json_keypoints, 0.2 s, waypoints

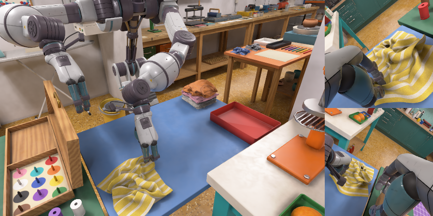R 657 -537 267, 0 2 -100, 100 -2 0, 38, tips 22 29 153, 30 87 154, 6 88 154. L 793 -380 37, 0 0 -100, -99 13 0, 0, tips 23 -52 151, 33 -69 154, 6 -65 152. Base. Camera 1302 -621 585, -73 46 -51, 55 83 -5
{"right": {"points": [657.7, -538.8, 386.9, 628.2, -536.5, 267.0, 686.4, -537.5, 266.8], "thumb": [21.7, 28.7, 153.3], "index": [29.6, 86.9, 154.5], "middle": [5.7, 87.5, 154.2]}, "left": {"points": [792.9, -380.0, 157.3, 782.6, -378.6, 37.3, 802.4, -381.2, 37.2], "thumb": [22.8, -51.9, 151.1], "index": [33.4, -68.9, 153.6], "middle": [5.9, -64.9, 151.5]}, "base": [0.0, 0.0, 0.000]}

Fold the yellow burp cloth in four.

{"right": {"points": [657.9, -539.0, 386.3, 628.1, -536.7, 266.4, 686.5, -537.7, 266.2], "thumb": [21.6, 28.9, 153.3], "middle": [5.7, 88.3, 154.3]}, "left": {"points": [786.7, -363.2, 162.6, 776.3, -361.6, 42.7, 796.1, -364.4, 42.6], "thumb": [25.8, -80.7, 137.1], "index": [29.3, -48.4, 144.5], "middle": [6.5, -60.5, 149.3]}}
